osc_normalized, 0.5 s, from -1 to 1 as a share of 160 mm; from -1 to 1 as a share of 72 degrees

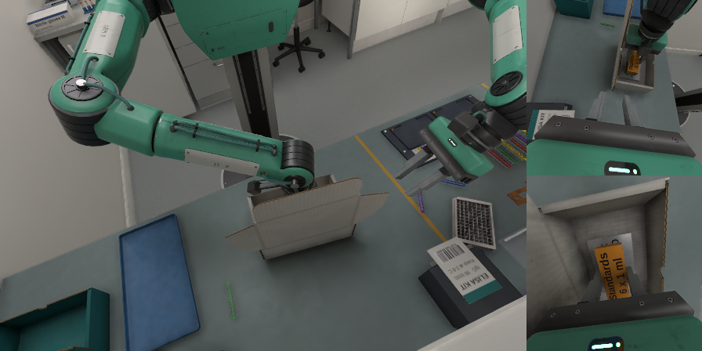R 594 6 64, 0 0 -100, -100 -1 0, 43. L 662 210 208, 1 -64 -77, -100 -2 1, 32. Base. Camera 898 -64 689, -58 1 -81, 22 96 -14

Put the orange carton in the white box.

[0.000, 0.003, -0.040, -0.001, 0.002, 0.000, 0.00, 0.000, 0.000, 0.000, 0.000, 0.000, 0.000, 0.42, 0.000, 0.000, 0.000]
